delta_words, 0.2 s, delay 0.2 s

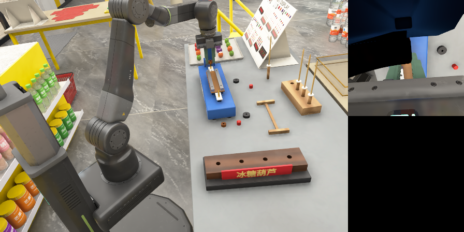R 86 550 1118, 0 100 0, 100 0 2, 19. Base. Camera 664, -9 60 79, 99 15 0

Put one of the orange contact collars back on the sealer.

R down 5 tipaway 0 close 19
